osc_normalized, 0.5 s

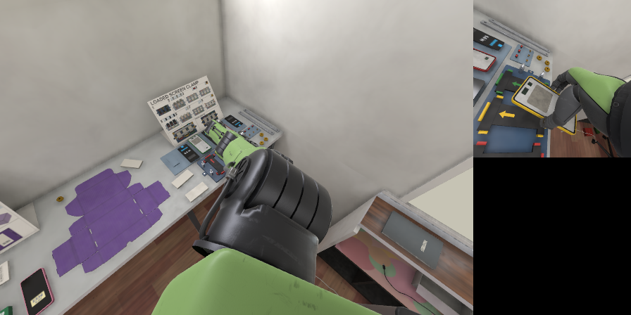R 325 -663 114, 1 0 -100, -67 -75 0, 67, tips 15 6 125, 24 88 126, 6 88 125, -10 43 56. Base. Head -68 53. Camera 70 -71 864, 23 -56 -79, -93 -37 -1

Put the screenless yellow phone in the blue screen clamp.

[0.022, 0.007, -0.001, -0.002, 0.014, -0.002, -0.08, 0.000, 0.000, 0.000, 0.000, 0.000, 0.000, 0.000, 0.000, 0.000, 0.000, 0.000, 0.000, 0.010, 0.000, 0.006, 0.000, 0.000]
